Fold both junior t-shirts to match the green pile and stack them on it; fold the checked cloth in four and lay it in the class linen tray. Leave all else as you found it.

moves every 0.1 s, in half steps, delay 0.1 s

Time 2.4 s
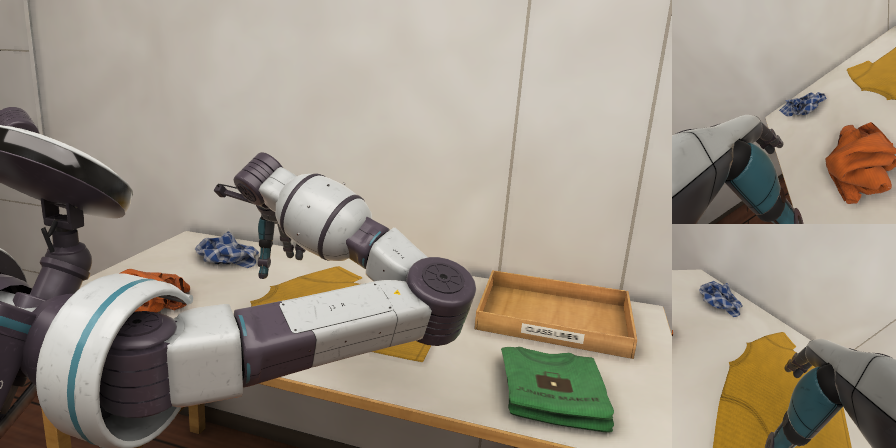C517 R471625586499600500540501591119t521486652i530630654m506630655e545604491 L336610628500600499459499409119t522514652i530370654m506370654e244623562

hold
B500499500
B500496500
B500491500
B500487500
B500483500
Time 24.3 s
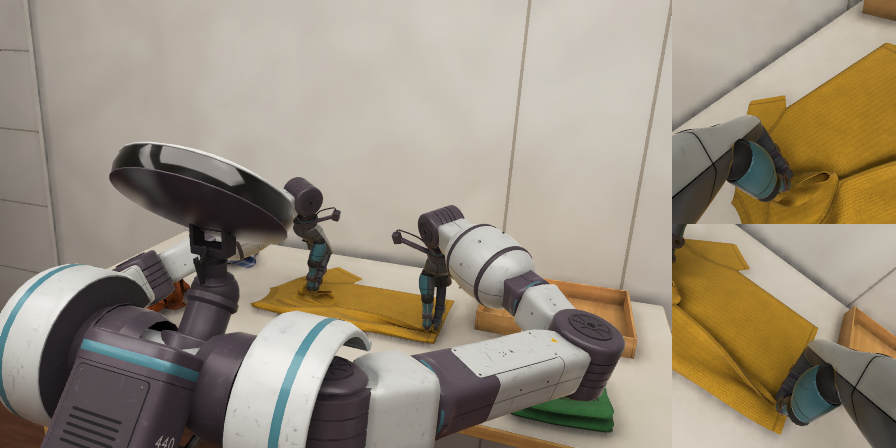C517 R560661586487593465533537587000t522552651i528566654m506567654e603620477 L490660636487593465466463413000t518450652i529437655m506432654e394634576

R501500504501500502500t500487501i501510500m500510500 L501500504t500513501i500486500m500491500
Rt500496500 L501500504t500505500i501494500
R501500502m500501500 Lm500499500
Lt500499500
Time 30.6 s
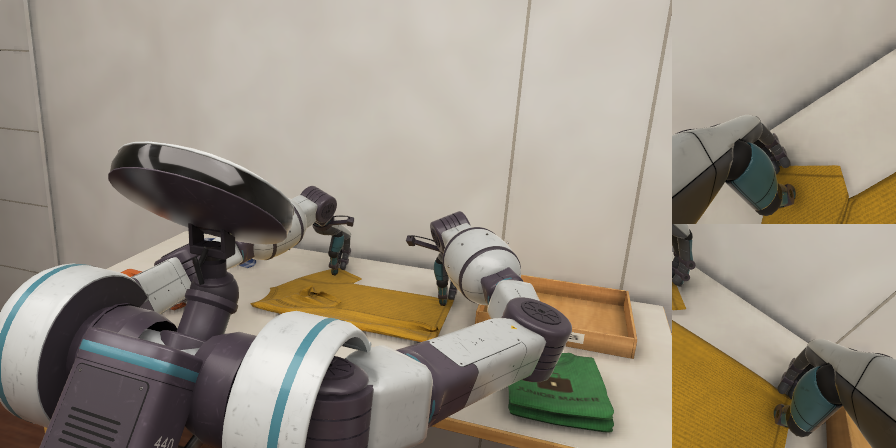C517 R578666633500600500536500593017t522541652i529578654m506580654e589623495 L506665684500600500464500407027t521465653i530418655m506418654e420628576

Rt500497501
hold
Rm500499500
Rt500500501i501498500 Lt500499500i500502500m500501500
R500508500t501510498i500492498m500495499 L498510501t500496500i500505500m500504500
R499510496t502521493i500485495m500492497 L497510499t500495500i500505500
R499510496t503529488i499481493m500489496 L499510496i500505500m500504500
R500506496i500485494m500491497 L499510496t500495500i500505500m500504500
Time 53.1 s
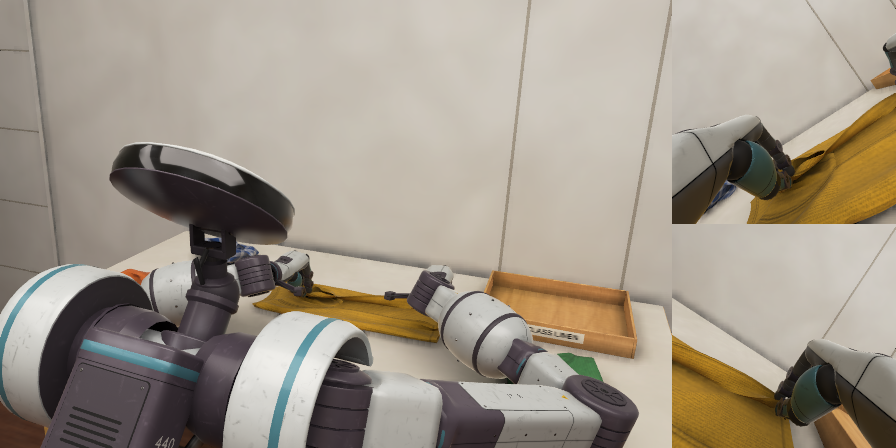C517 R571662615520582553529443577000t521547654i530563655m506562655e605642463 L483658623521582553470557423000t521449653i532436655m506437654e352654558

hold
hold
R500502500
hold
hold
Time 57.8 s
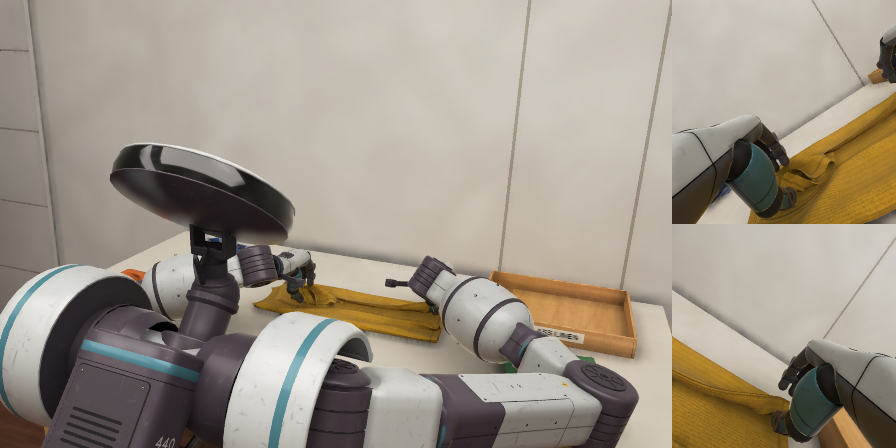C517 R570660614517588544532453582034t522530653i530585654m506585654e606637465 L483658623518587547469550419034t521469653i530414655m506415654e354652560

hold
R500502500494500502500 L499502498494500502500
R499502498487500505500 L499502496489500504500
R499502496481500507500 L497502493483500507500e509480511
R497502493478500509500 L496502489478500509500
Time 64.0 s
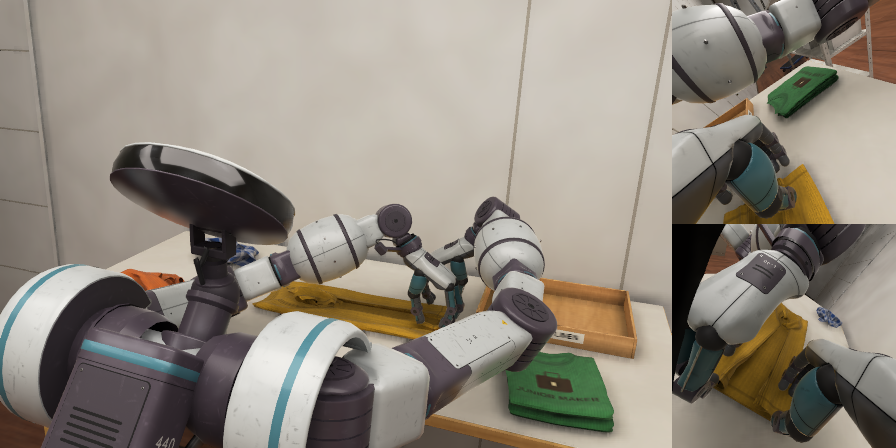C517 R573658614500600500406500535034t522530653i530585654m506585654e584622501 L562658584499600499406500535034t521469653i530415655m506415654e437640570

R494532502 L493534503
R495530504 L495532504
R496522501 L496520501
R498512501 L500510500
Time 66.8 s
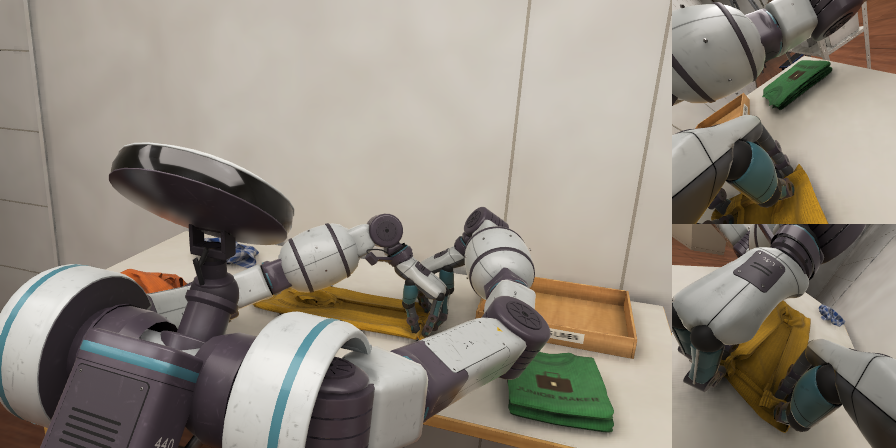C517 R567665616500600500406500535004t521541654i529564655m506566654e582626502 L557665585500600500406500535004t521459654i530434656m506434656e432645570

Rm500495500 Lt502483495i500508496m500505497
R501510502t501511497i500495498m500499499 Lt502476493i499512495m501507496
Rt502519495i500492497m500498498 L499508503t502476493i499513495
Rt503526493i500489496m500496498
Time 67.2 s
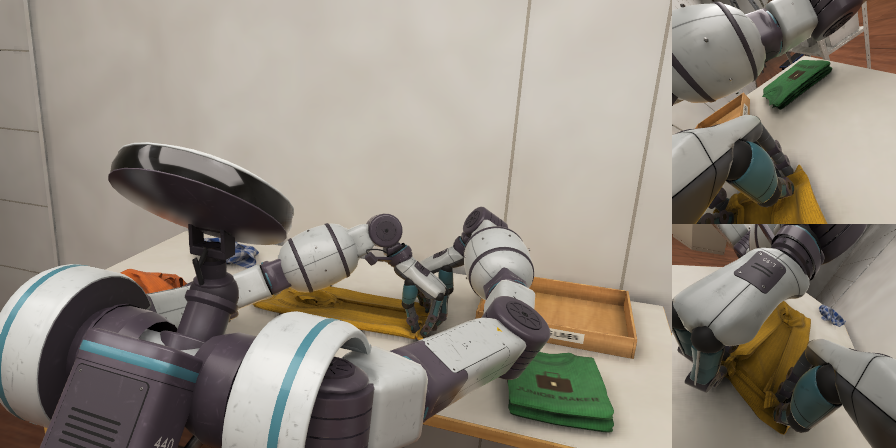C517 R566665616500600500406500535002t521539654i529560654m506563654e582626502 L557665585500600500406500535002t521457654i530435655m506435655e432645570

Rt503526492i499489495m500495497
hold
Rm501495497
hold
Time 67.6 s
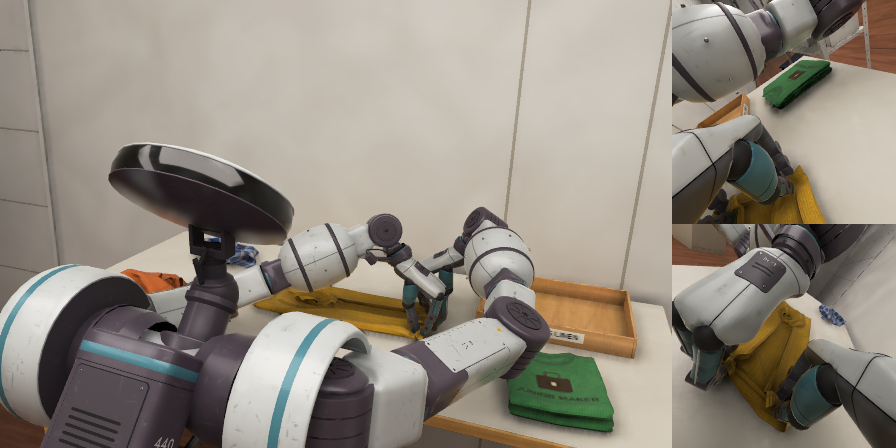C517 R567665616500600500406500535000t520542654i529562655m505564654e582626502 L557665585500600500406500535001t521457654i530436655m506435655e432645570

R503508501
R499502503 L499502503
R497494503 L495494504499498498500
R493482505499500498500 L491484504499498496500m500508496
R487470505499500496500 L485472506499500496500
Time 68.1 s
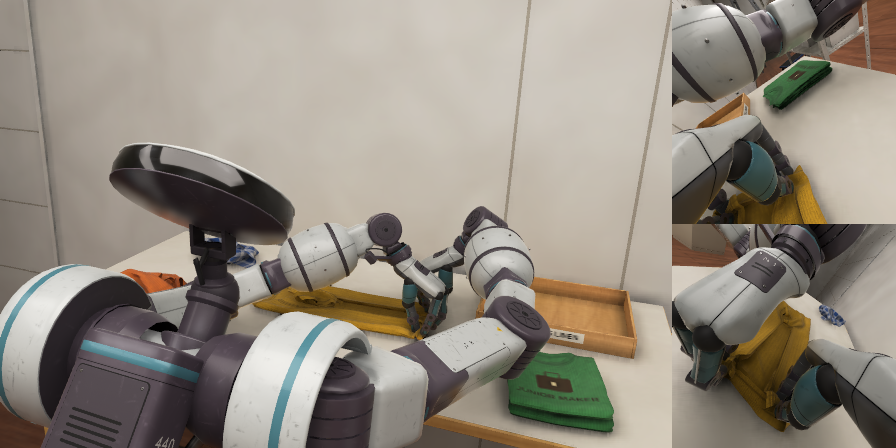C517 R566665616500600500406500535000t520543654i529563655m506564654e582626503 L556664586500600500406500535001t521456654i530435655m506435655e431645570

R481460506 L483462505498500494500
R481460506499498496500 L481460506498500494500
R480462508 L478462509499500496500t502478493
R478462509499500496500 L476462510499500496500
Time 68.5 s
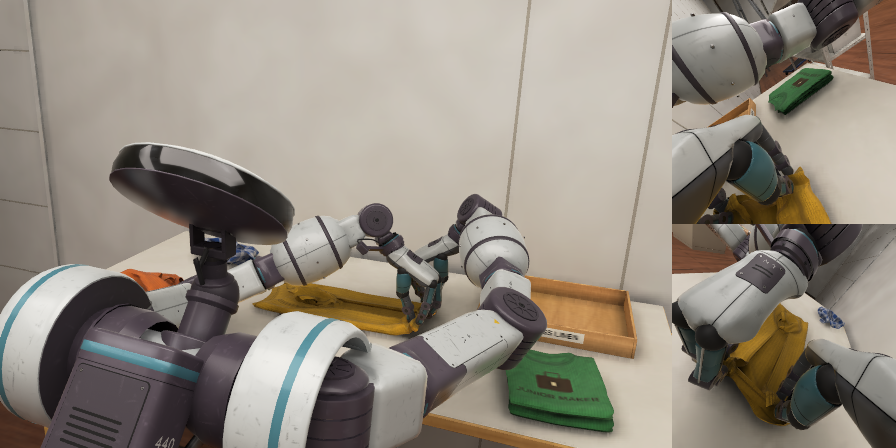C517 R563657617503600499406503534000t520543654i529563655m506564654e580622505 L553657587504600498406504534000t521456654i530435655m505435655e428643572

R476462510 L475462508499500496500
R474460510499500496500 L473462509499500496500i499514494
R474460510499500496500e486470512 L472462511498500494500m501508496
R471464509499500496500e487470512 L470464512
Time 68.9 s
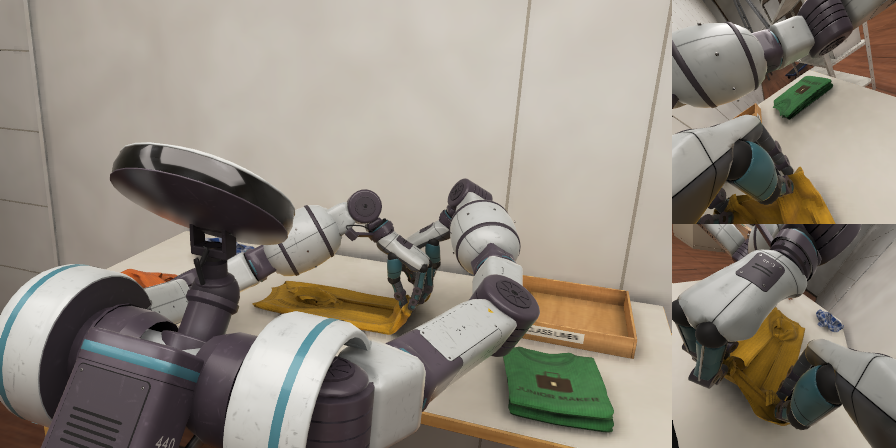C517 R558648619505600498406505535000t520543654i529563655m506564654e577617508 L548648589507600498406507534000t521456654i529435655m505435655e424641573

R470466510499500496500 L470466512499500496500
R468468513499500496500 L470468512499500496500
R468470513 L468472513496500495500e473490507
R468472513499500496500 L468472513496500495500
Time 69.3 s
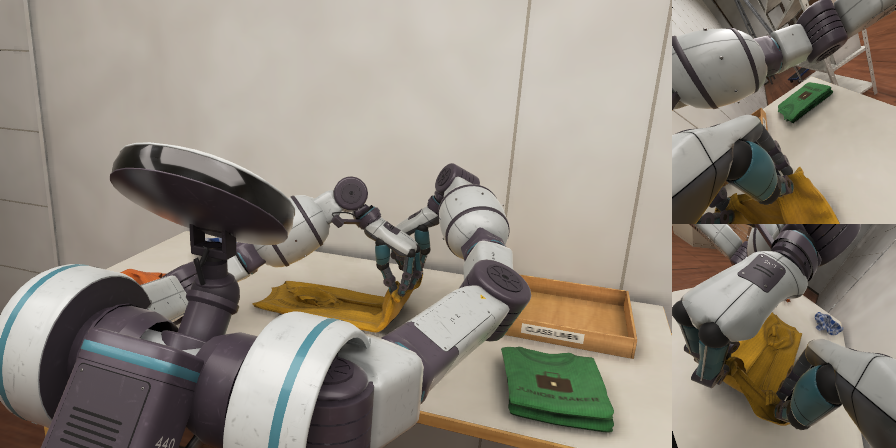C517 R552641621508600497407508534000t520543654i529563655m506564654e573611511 L541641591510599497407511534000t521456654i529435655m505436655e419640574

R468476513499500496500 L467474513499500496500
R467476513500500496500 L466476512499500496500
R464476512500500496500 L465476514498500494500
R462476513499500496500 L463476515498500494500
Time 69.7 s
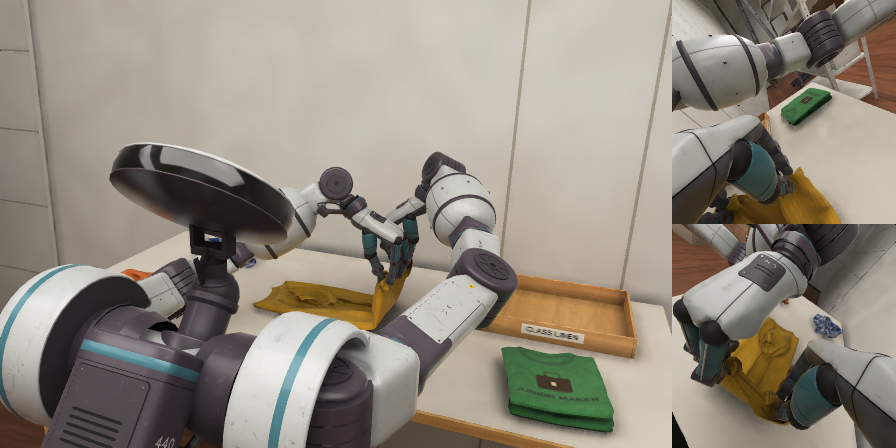C517 R545635624510599496407511534000t520543654i529563655m506564654e568607515 L534635594514599495407515534000t521456654i529435655m505436655e412638575

R461478516499500496500 L460480514498500494500
R459478516499500496500 L458482515498500494500
R458480515498500494500 L458482515496500495500
R458482515 L459482516496500495500
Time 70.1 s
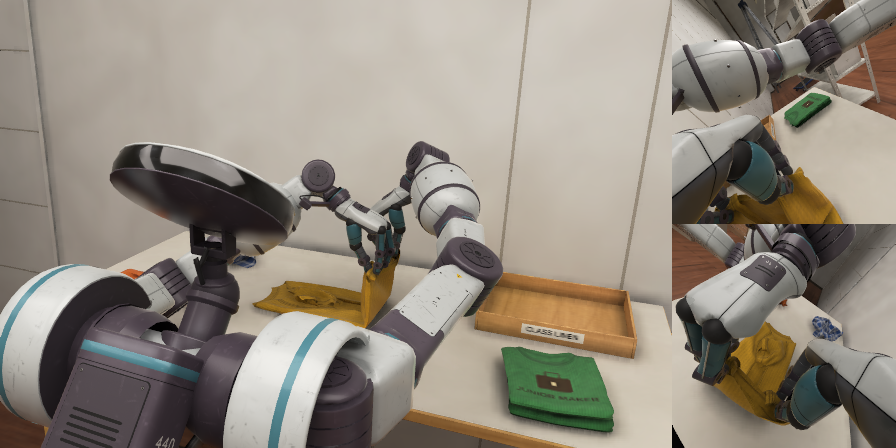C517 R536630627513599495407514534000t520543654i529563655m506564654e562603519 L526630597518598494408519534000t521456654i529435655m505436655e406639575

R461486516499500496500 L461484516499500496500
R467488513499500496500e469480515 L467488513499500496500
R474492510e480480508 L474492510
R483494507501500497500e486492508 L483496507499500498500
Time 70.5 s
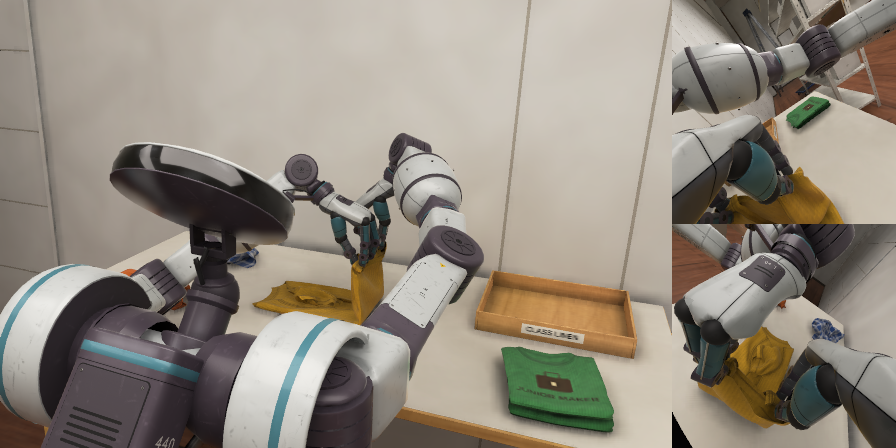C517 R528627630516598493408517534000t520543654i529563655m506564654e554599523 L518626600522597492409523533000t521456654i529435655m505436655e400640575

R493498503e493498505 L493498503
R498500501
hold
hold
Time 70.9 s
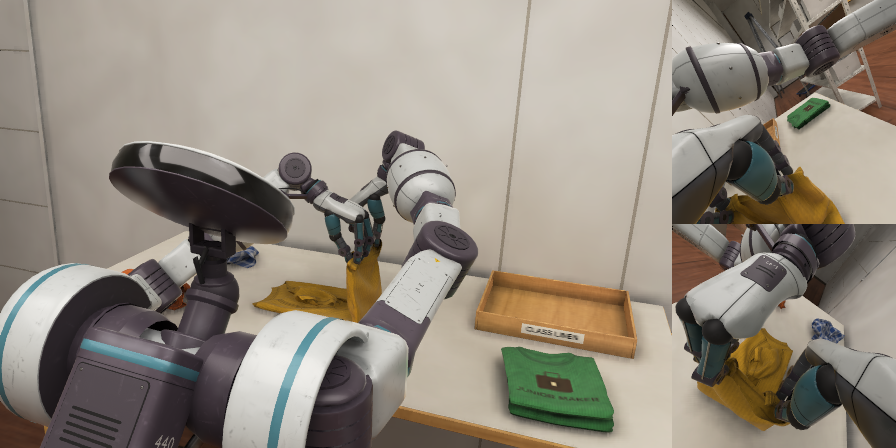C517 R526626631517598494408518534000t520543654i529563655m506564654e552598524 L515626601523597492409524533000t521456654i529435655m505436655e398640575

hold
hold
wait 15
R493500503 L493500503499500498500
R483500507 L483500507
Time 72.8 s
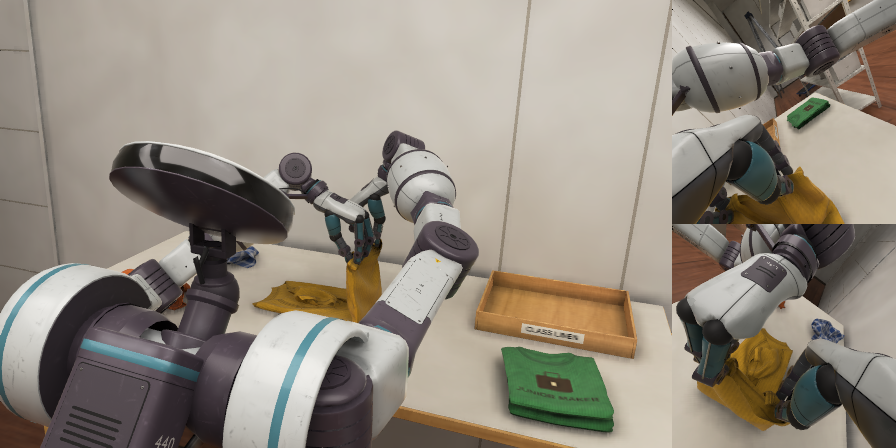C517 R526626631517598494408518534000t520543654i529563655m506564654e552598524 L515626601523597492409524533000t521456654i529435655m505436655e398640575

R471500509 L472502511499500496500
R466502512500502500500 L464502512498500494500
R458504515500504500500 L460504514498502494500e464508497
R457506517 L457506515498502494500
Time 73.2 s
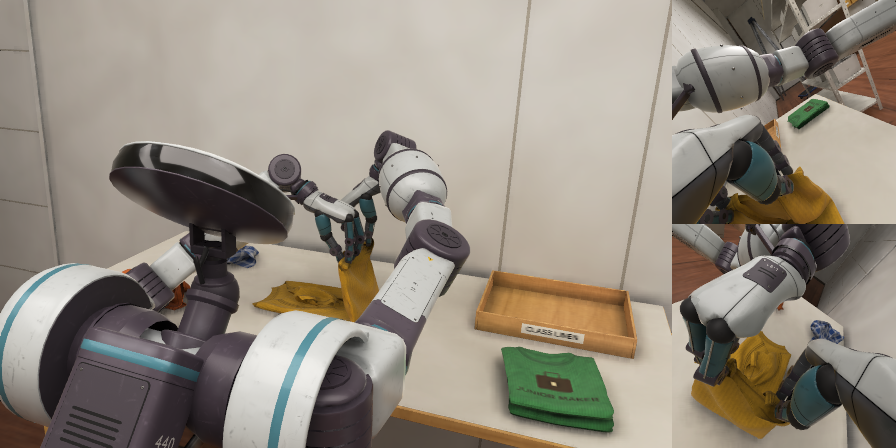C517 R519626633517598493408518535000t520543654i529563655m506564654e549598525 L509626603526596491410528533000t521456654i529435655m505436655e393642574

R457508517501504502500 L455508518496500495500
R457508515 L455510518496500495500
R458510515500504500500 L458510515498500494500
R459510516500504500500 L458512515498500494500
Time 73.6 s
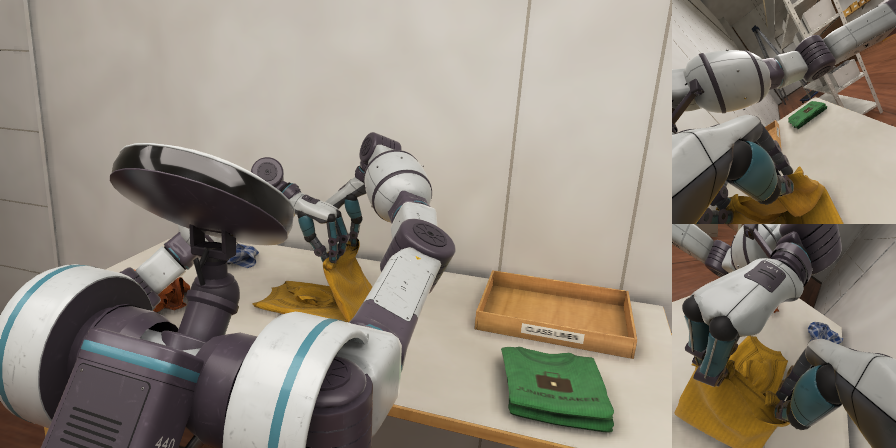C517 R510628637516598493409517538000t520543654i529563655m506564654e542598528 L500628607530595489411532533000t521455654i529435655m505436655e385645573

R461512516e471494509 L459512516498500494500
R460514514500502500500e476488505 L461514516498500494500
R463516515500504500500e476490505 L461516516498500494500
R462518513500506500500e479494506 L462520513498500494500
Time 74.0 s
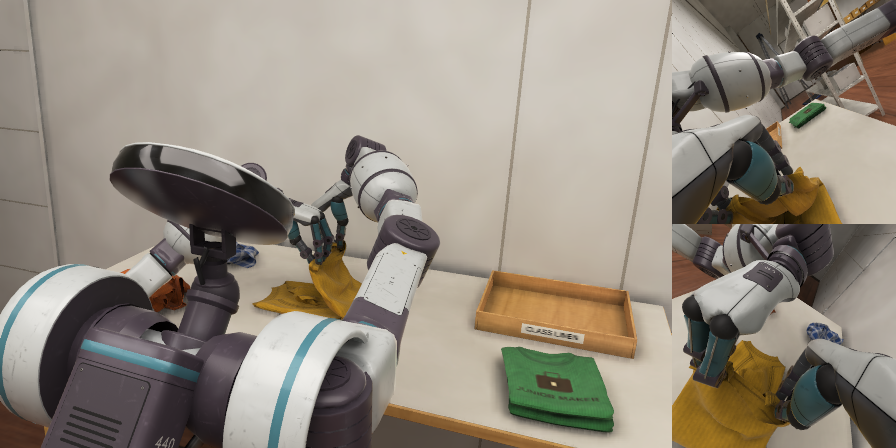C517 R501631640516598492410518540000t520543654i529563655m506564654e536597530 L491631610534593488413536532000t521455654i529435655m505436655e378648570

R463524515e480496504 L462526513496500495500
R465528514503504501500e485496506 L463528515498500494500
R502500499500500500500e504500499 L500500500500500500500
hold
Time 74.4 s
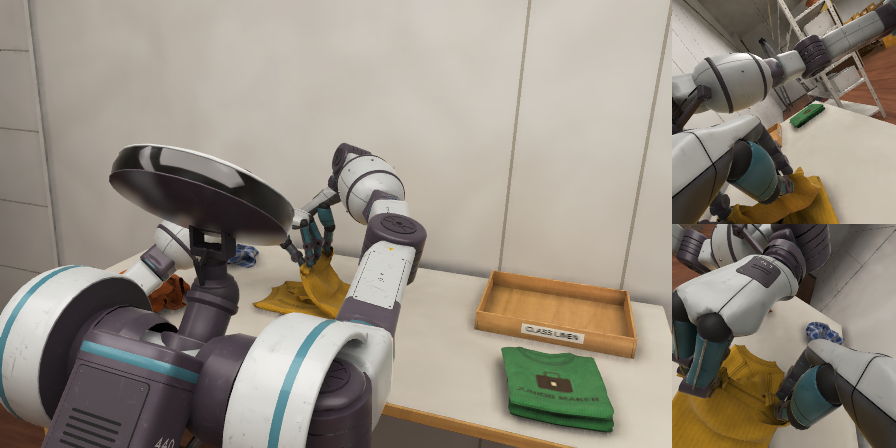C517 R494637642516598492411518543000t520543654i529563655m506564654e531596532 L486633611537592487414539532000t521455654i529435655m505436655e374651568

hold
hold
hold
R500498500
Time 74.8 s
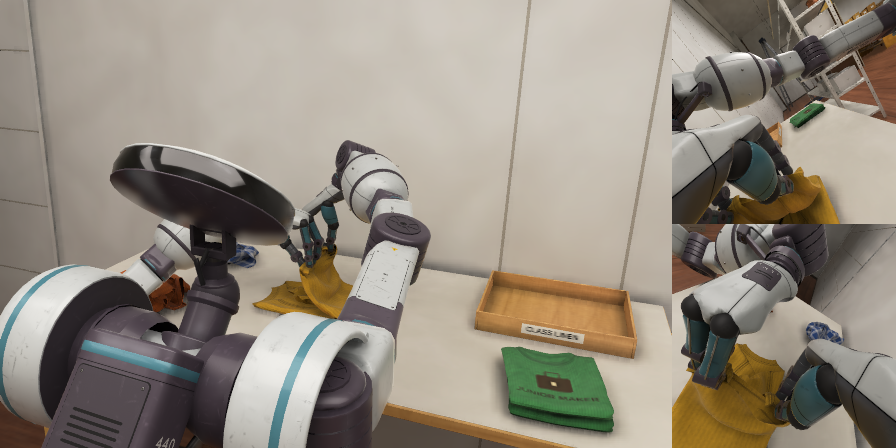C517 R496634642516598492411518542000t520543654i529563655m506564654e532596531 L486633612537592487414539532000t521455654i529435655m505436655e374651568

hold
hold
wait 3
Le490488502
Le472468505
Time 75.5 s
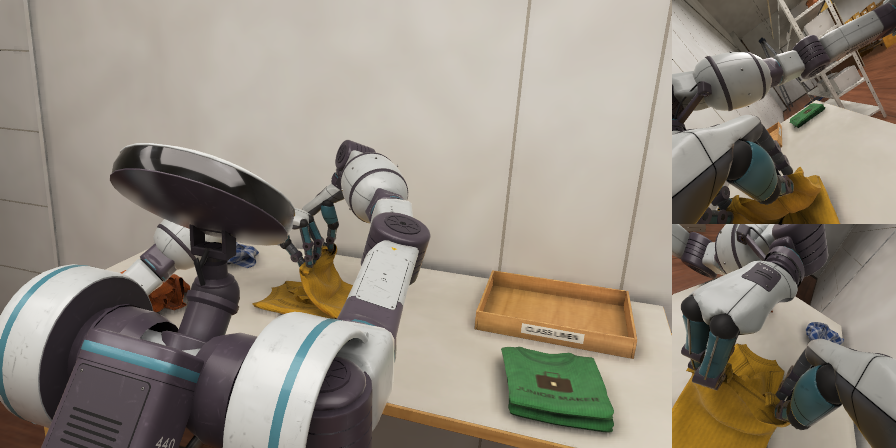C517 R496633642516598492411518542000t520543654i529563655m506564654e532596531 L486633612537592487414539532000t521455654i529435655m505436655e374651568

Le459452506
Le458448504
L500498500e462446502
Le467446503
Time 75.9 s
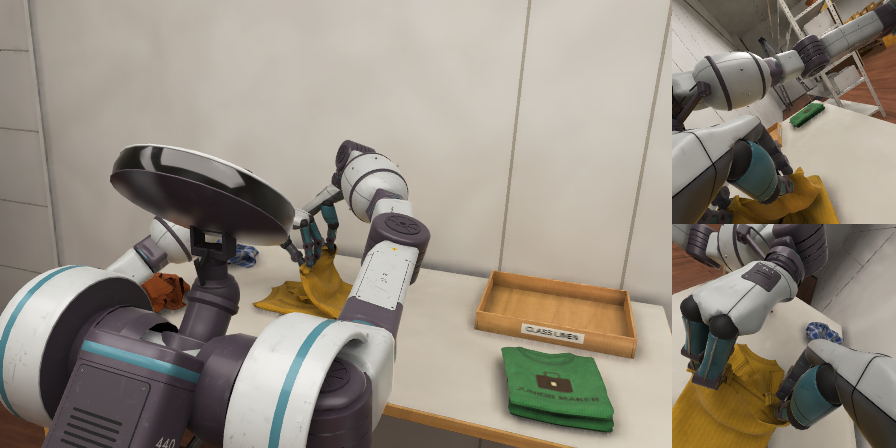C517 R496633642516598492411518542000t520543654i529563655m506564654e532596531 L486633611536592487413539532000t521455654i529435655m505436655e367642569

L500500500e468448502
Le470448501
Le474448500
Le478448498
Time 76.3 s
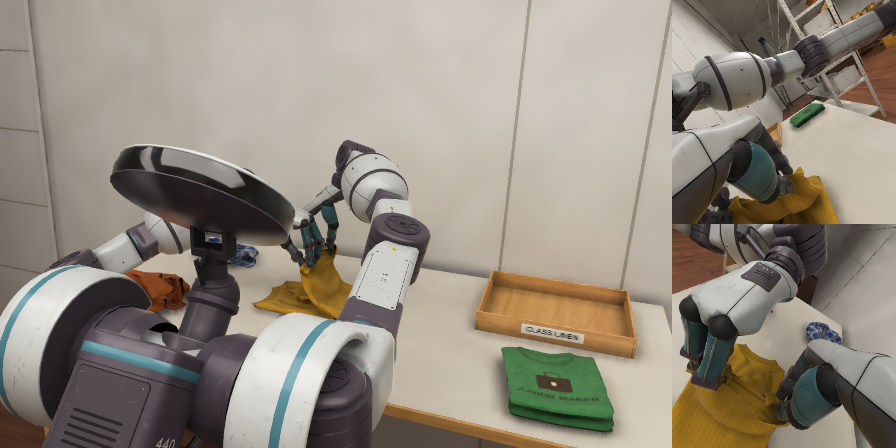C517 R496634642516598492411518542000t520543654i529563655m506564654e532596531 L486633611536592487413539532000t521455654i529435655m505436655e360630570

Le480450497
Le485450500
Le484448498
L500500500e488450498
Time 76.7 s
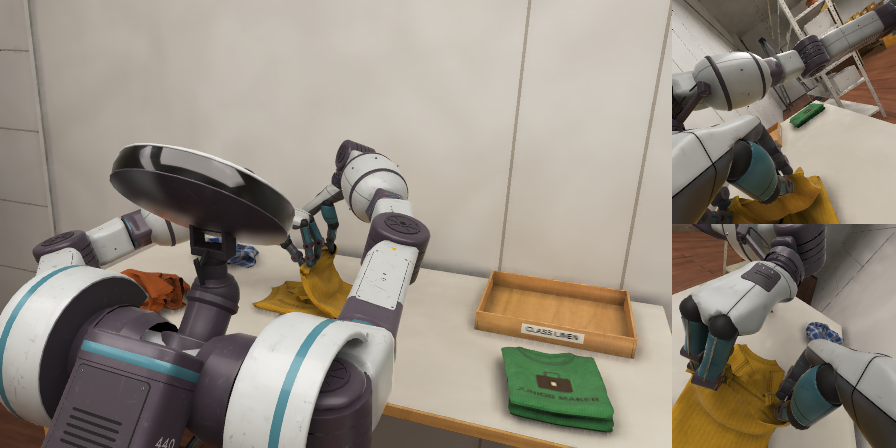C517 R496634642516598492411518542000t520543654i529563655m506564654e532596531 L486633611537592487413539532000t521455654i529435655m505436655e356619569

Le493468499
hold
hold
hold
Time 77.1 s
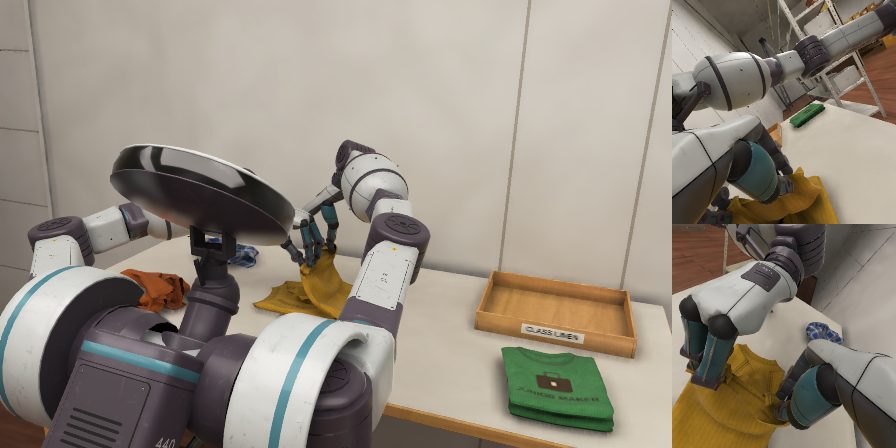C517 R496633642516598492411518542000t520543654i529563655m506564654e532596531 L486633611537592487414539532000t521455654i529435655m505436655e354612569

hold
hold
hold
R491506504 L491508504499500498500
R483514507500502500500 L481516507499500496500
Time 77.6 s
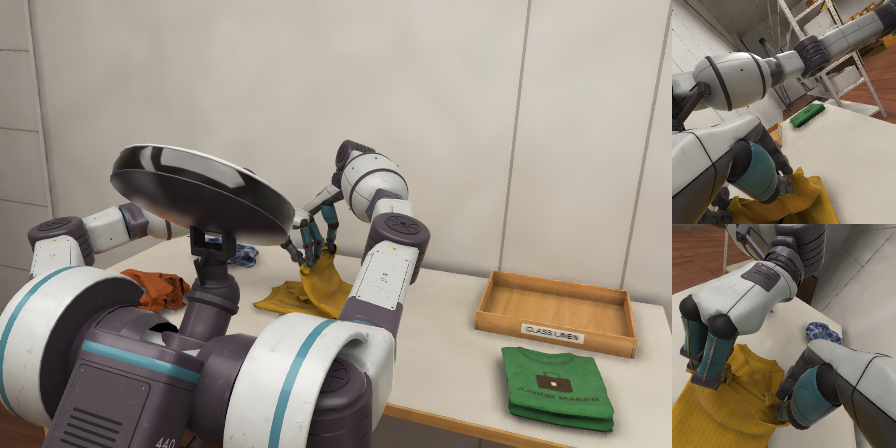C517 R496634642516598492411518542000t520543654i529563655m506564654e532596531 L486633611537592487414539532000t521455654i529435655m505436655e354612569

R474524510500504500500e488500503 L474524510498500494500
R471528514502504499500e486500503 L470530512498502494500
R471530514502504499500 L470532512498502494500
R472534511501504502500 L470534512498500494500
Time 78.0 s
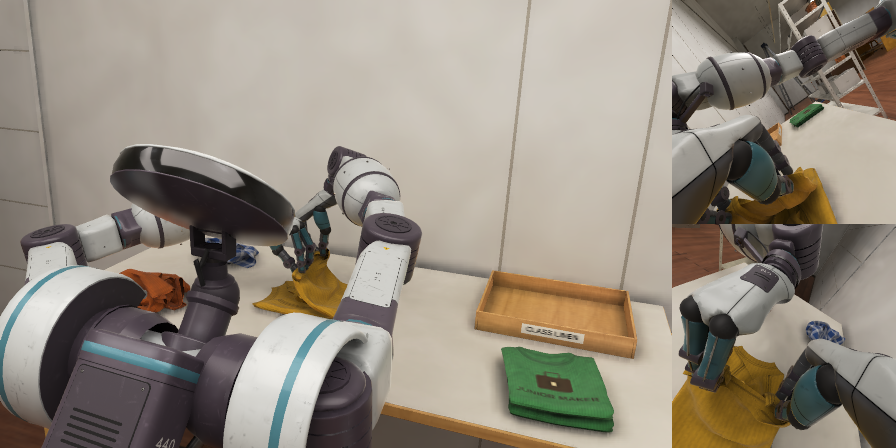C517 R491639644516598492412518545000t520543654i529563655m506564654e529596532 L480639614540590486415543532000t521455654i529435655m505436655e351616567

R474534510501504502500 L474536510496500495500e483516490
R477534512502504499500 L476536510497500497500
R478536509502504499500 L476536510499500496500
R477538507 L476540510499500496500
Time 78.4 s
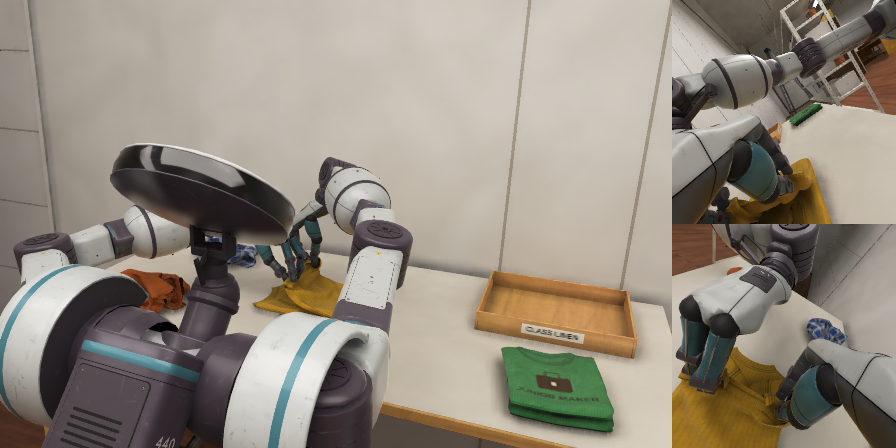C517 R485646646515598492414518547000t520543654i529563655m506564654e525600534 L475646616543589484417546531000t521455654i529435655m505436655e347620565

R480540508500502500500 L480540510499500496500
R481540507500502500500 L483540507499500496500
R485534506500502500500 L485534506499500496500
R489524504500502500500 L489526504e494506496
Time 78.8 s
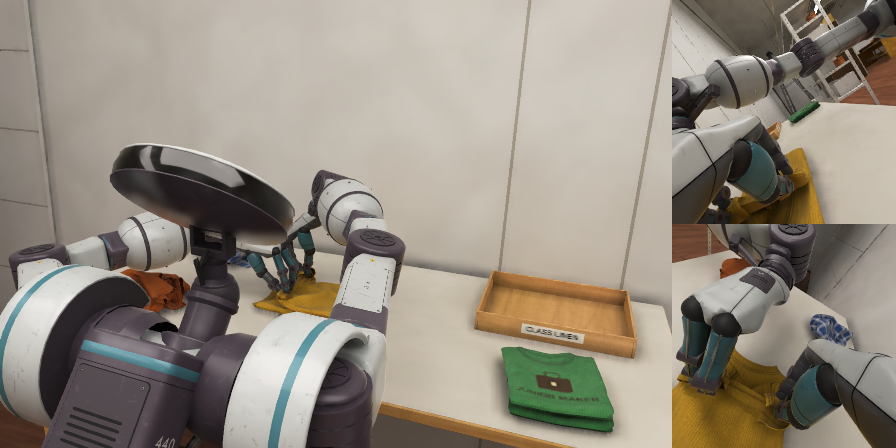C517 R481655648515598491415518549000t520543654i529563655m506564654e521604535 L470655617546587483418549530000t521455654i529435655m505436655e345625563

R494514502 L494514502
hold
R502500499
hold
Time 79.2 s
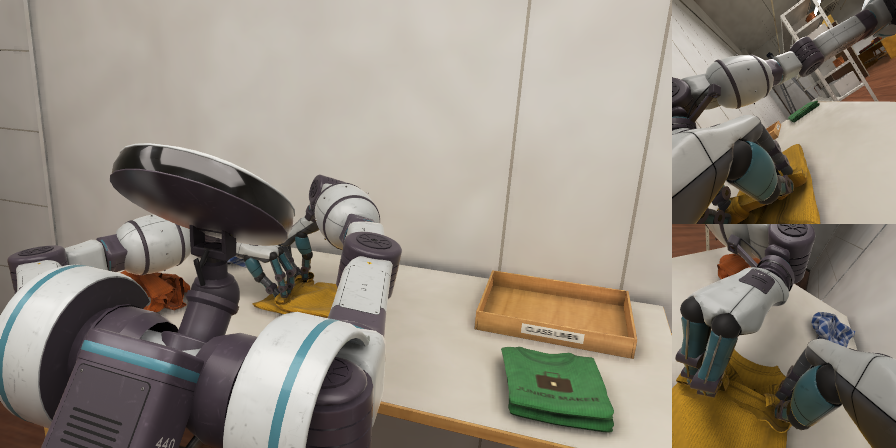C517 R480657648515598491415518549000t520543654i529563655m506564654e520606535 L469657618547587483419550530000t521455654i529435655m505436655e344626563

hold
hold
R494500502504502505500 L494500500503500507500
R489502504506504509500 L490500502507500517500
R488502503506504510500 L491498504508500520500
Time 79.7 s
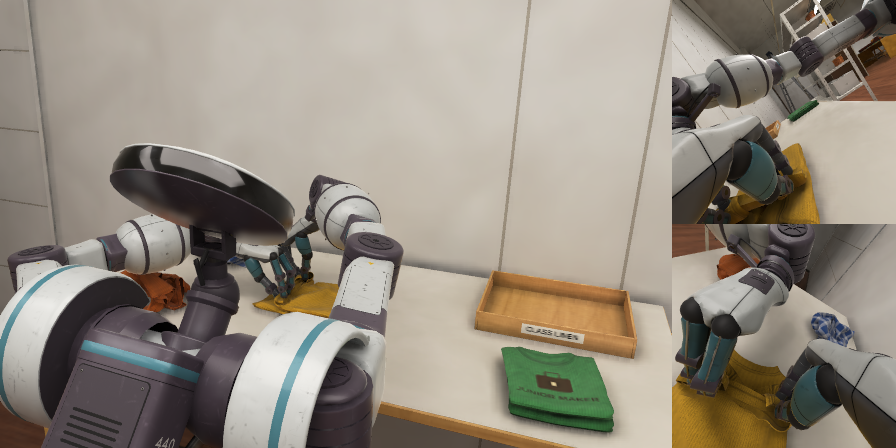C517 R479657648514599492415516550000t520543654i529563655m506564654e522607535 L469658618545588483418548531000t521455654i529435655m505436655e344626563

R488500503506504510500 L491500504508500520500
L492500501505498513500
hold
L498500501501500502500
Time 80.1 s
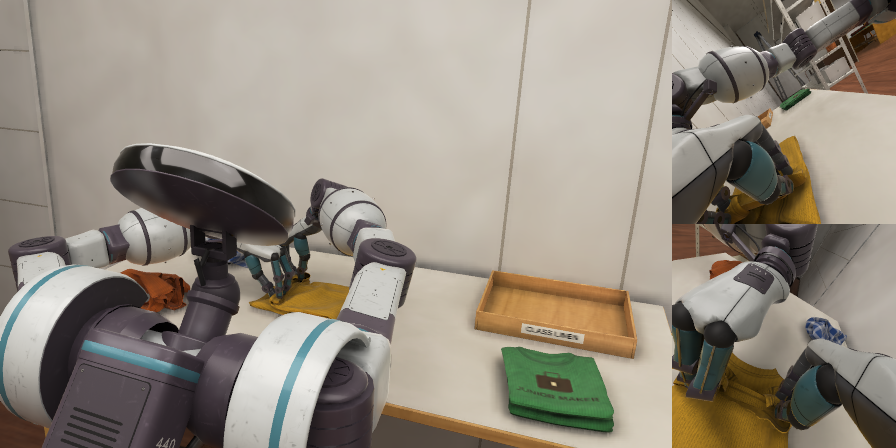C517 R477658649508600495416509553000t520543654i529563655m506564654e526609534 L466658619533594488412535532000t521455654i529435655m505436655e344621564

hold
hold
hold
R498500501501502502500i500487495m500495498 L498500501501500504500i500514495m501507497
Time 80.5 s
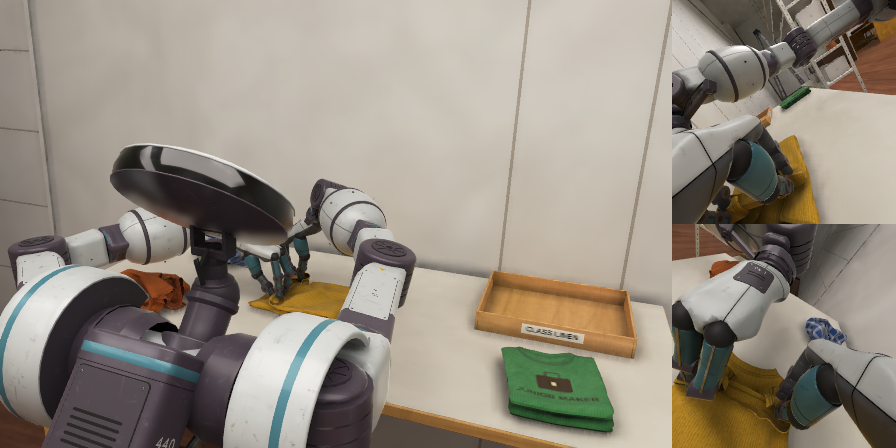C517 R477658649508600495416509553000t520543654i529563655m506564654e527609534 L466658619532594488412534532000t521455654i529435655m505436655e344621564

R494500502501502504500t503514495i501495498m500501499 L496500501504500509500t502487495i501506497m501500498
R494502502504502505500t502498499i501511501m500513501e517500495 L498498501505500513500t501503499i501489501m501487500
R494500502505504507500t501487499i500516499m500514499 L498500501506500515500t500513499i501482500m501483499e509476507
R496500501503504507500t501484500i500521500m500520500 L496498501504500516500t500516500i500480500m500484500
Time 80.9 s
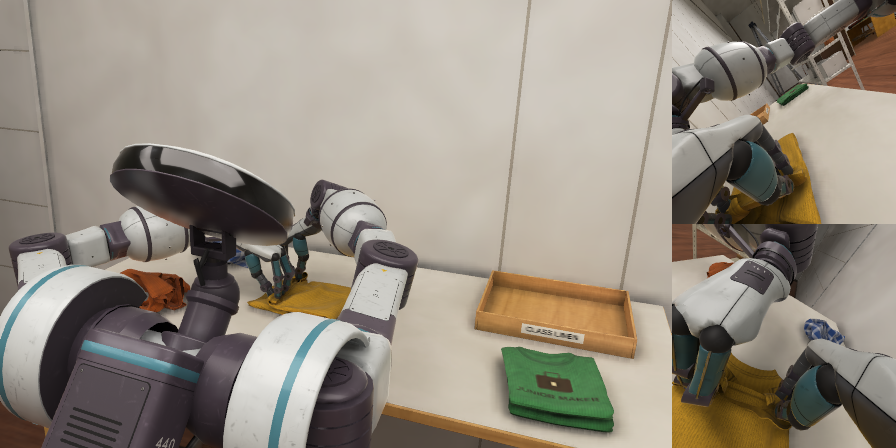C517 R476658650505600497416506554001t520545653i530565655m506568654e528610533 L465658619527596490410528533002t521455653i530433655m506432654e345619564

R494500500503502507500t500486500i500518499m500513500 L496498501506502515500i500486499m500487500
R494502500504502505500t500495500i500509500m500507501e518498497 L497500503506500515500i500494499m500493500
R496500501503502503500e516490496 L497500503505500513500t500501500m500497500
R498500501 Li500501500
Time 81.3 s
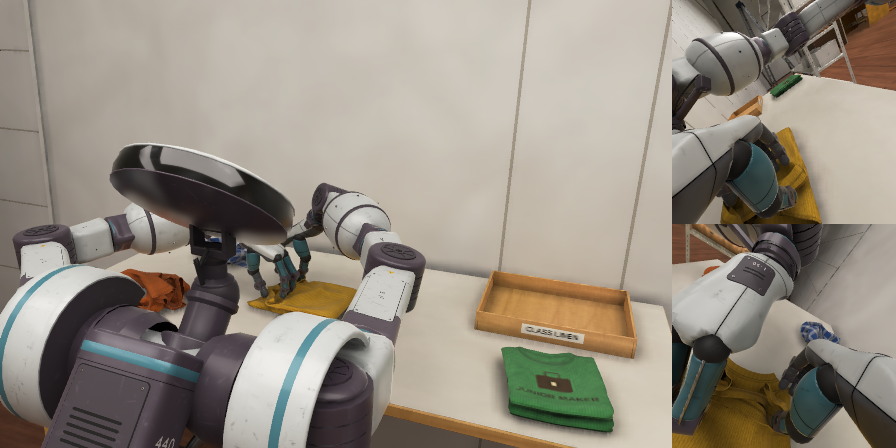C517 R474658650501600499417501556037t521529653i530587654m506587654e532610532 L464658620516599494408517534036t521470653i530413655m506414654e347615566

R498500501501500502500 L498498501501500502500
hold
L500502500
hold
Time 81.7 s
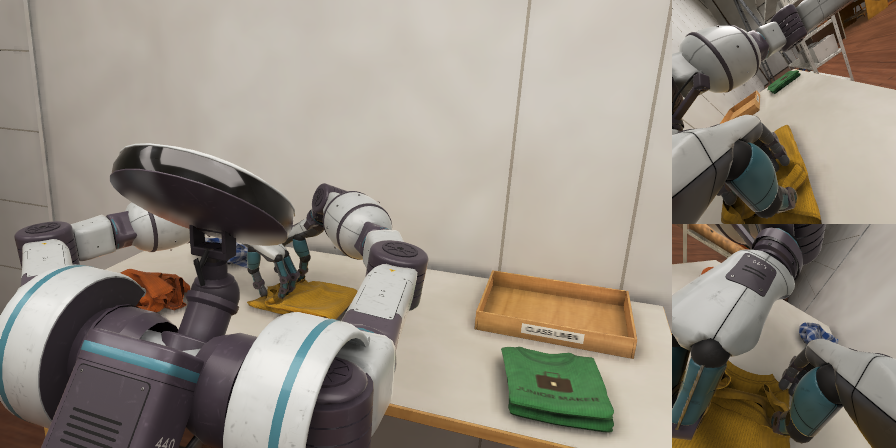C517 R474658650500600500418500557036t521530653i530587654m506586654e533609532 L464658620513599495407514535036t521470653i530414655m506414654e348614566

hold
hold
R486502503501502502500 L489500504503500507500
R473502509501504502500 L475500508506500515500
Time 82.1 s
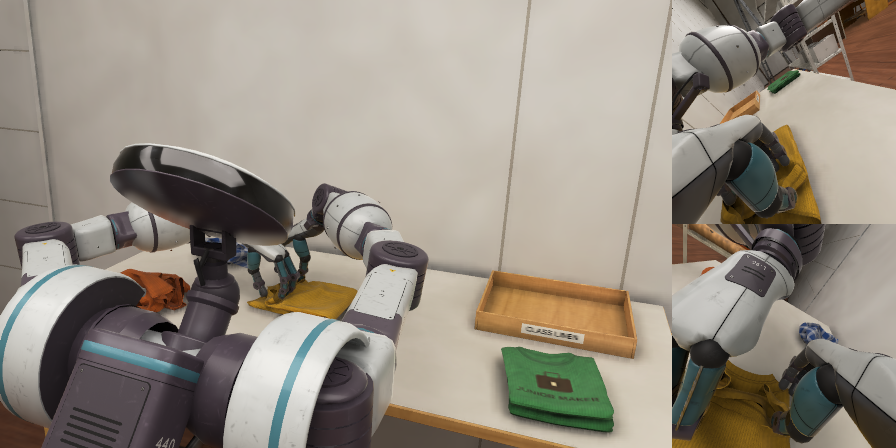C517 R474658650500600500418500557036t521530653i530587654m506586654e533609532 L463658620512599495407513535036t521470653i530414655m506414654e348614566

R466500512503506503500 L470498510507500517500
R464498512507506506500 L466498512506500515500
R468494513507508508500 L468494513504500509500e492482497
R472490511507508508500 L470488512
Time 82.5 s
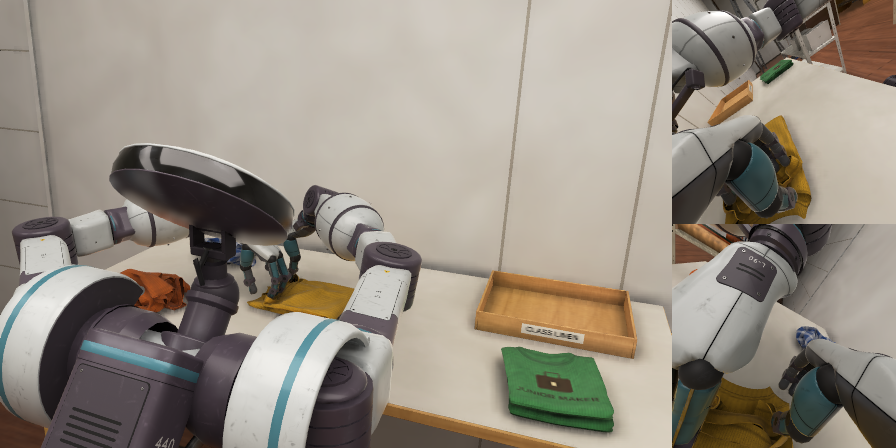C517 R466658653496600503420495560036t521530653i530587654m506586654e530610533 L456658622501600500406501535036t521470653i530414655m506414654e347611566

R477480507508508510500e516494496 L474478510
R483476505508508510500 L480476508
R493482503505504507500 L491484504
L498496501
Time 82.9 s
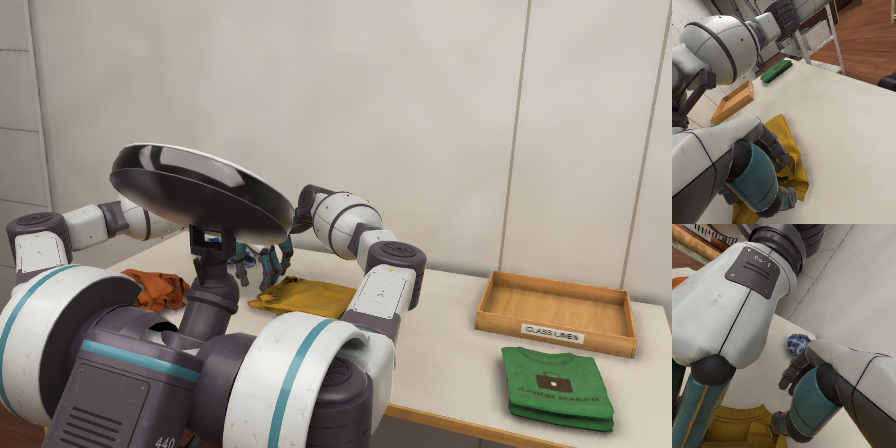C517 R461653655490599509424487564036t521530653i530587654m506586654e532610532 L451653624501600500406501535036t521470653i530414655m506414654e345608565

hold
R498502501
hold
hold
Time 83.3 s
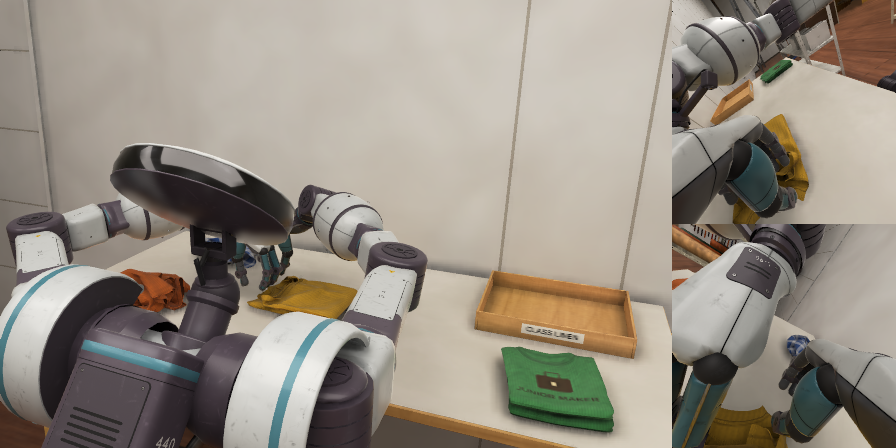C517 R461654655490599509424486564036t521530653i530587654m506586654e532610532 L451654625501600500406500535036t521470653i530414655m506414654e345608565

hold
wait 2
R504488499500502500500 L500494500
R509474494 L500484500
R513456490503504501500 L500474500501498502500
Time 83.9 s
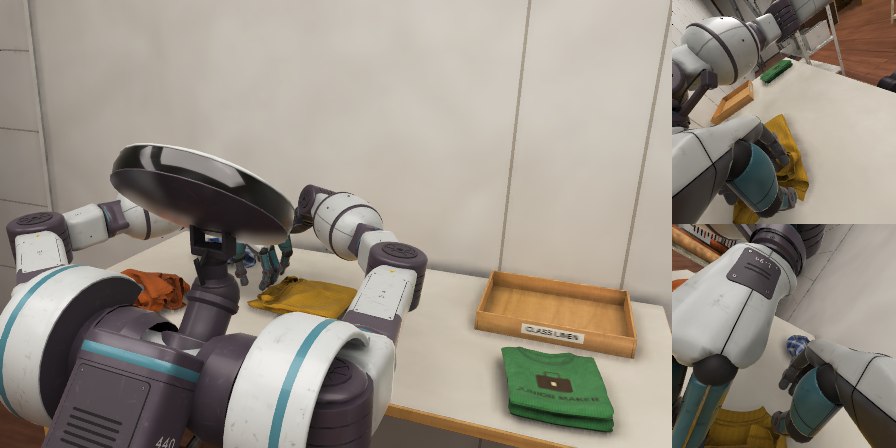C517 R461653655490599509425486564036t521530653i530587654m506586654e533610532 L451653625500600500406500535036t521470653i530414655m506414654e345608565

R518444486501506502500 L500468500
R526438483500506500500e535460486 L500466500
R529442480500506500500 L500468500
R533456480500506500500 L501474502
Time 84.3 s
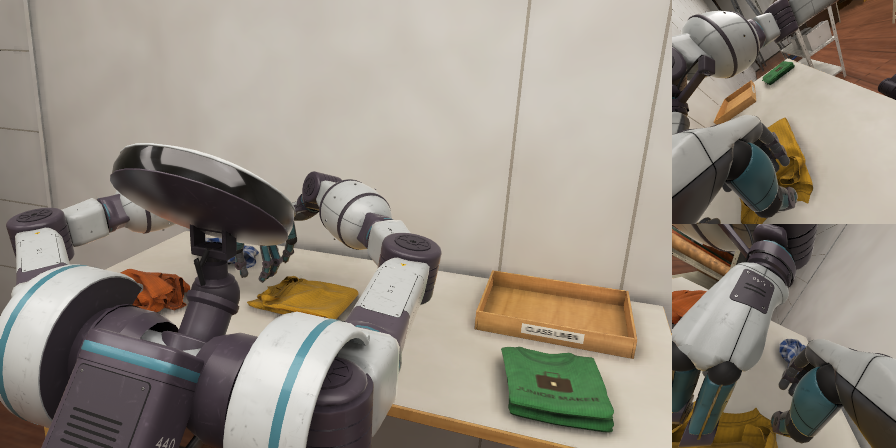C517 R465642652490599510427486567036t521530653i530587654m506586654e539603530 L451647625500600500406500534036t521470653i530414655m506414654e346606565

R537472479498506501500 L501480504
R539480478498506501500 L501486504
R540482477500506500500 L501490502
R544484476500504500500e545484478 L503490501
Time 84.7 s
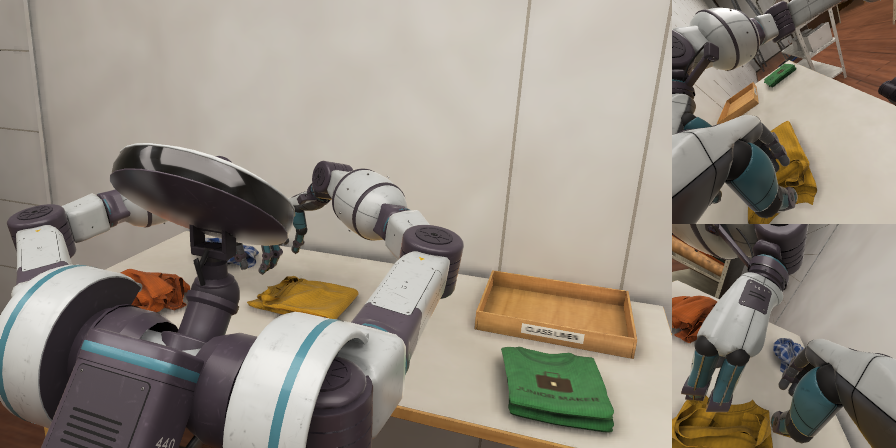C517 R473634647490599510431486571036t521530653i530587654m506586654e549599525 L451642625500600500406500534036t521470653i530414655m506414654e346605565

R547486472498504501500 L503488501
R549486472498506501500 L501490502
R552486473499506498500 L501492502
R555486471499504498500e547488468 L501490504
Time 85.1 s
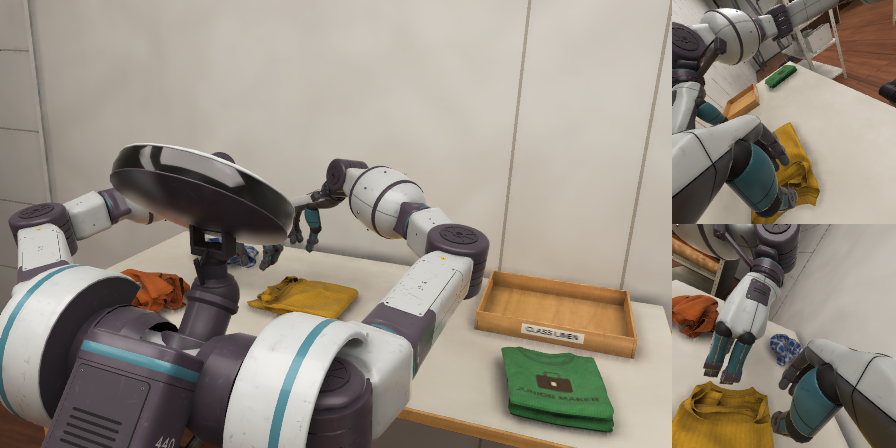C517 R483631642490599511434486573036t521530653i530587654m506586654e560597520 L451640625500600500406500534036t521470653i530414655m506414654e347604566

R557488471497504499500e548488464 L501490504
R561490469497504499500e545490467 L503492501
R563492468497504499500e547494462 L503492503
R566492467497504499500 L503494503
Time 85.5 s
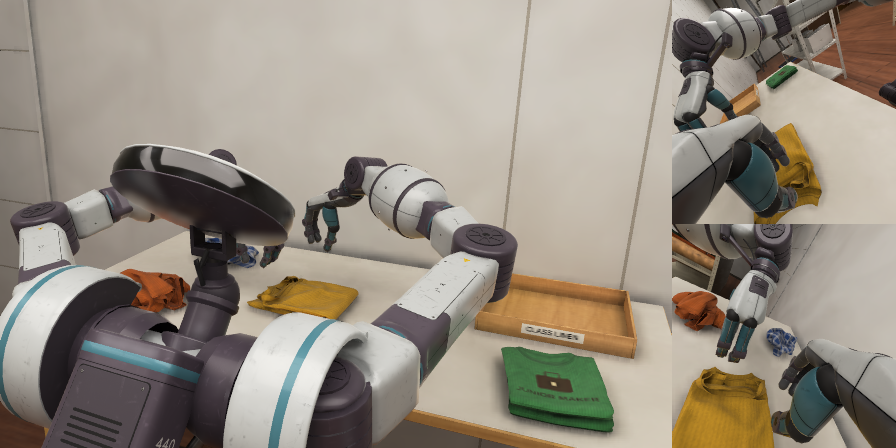C517 R496628635492599511436487576036t521530653i530587654m506586654e570594512 L452638626500600500406500534036t521470653i530414655m506414654e348603566

R568494464497504499500 L503494503
R569494463498504501500 L503496503
R574494464497504499500e545496456 L503496503
R578496462497504499500e544492454 L503496503
